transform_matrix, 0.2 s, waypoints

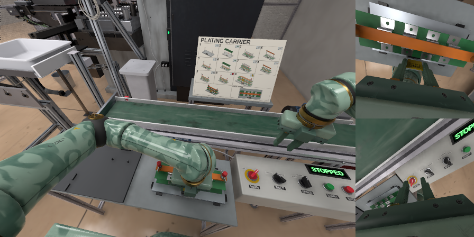R 446 -303 994, 0 0 -100, -34 -94 0, 31. L 291 -3 882, 0 1 -100, 0 -100 -1, 39. Base. Head 9 46. Camera 146 13 1374, 69 11 -72, 16 -99 0
right matrix: 0.942 -0.336 0.003 0.446 -0.336 -0.942 0.003 -0.303 0.002 -0.004 -1.000 0.994; gripper: 0.031
left matrix: 1.000 0.000 0.001 0.291 0.000 -1.000 0.006 -0.003 0.001 -0.006 -1.000 0.882; gripper: 0.039
base: 0.000 0.000 0.000
head: 0.162 0.801

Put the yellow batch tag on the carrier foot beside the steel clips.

right matrix: 0.942 -0.336 0.002 0.446 -0.336 -0.942 0.003 -0.303 0.001 -0.004 -1.000 0.993
left matrix: 1.000 0.000 0.004 0.291 0.000 -1.000 0.002 -0.002 0.004 -0.002 -1.000 0.873; gripper: 0.029
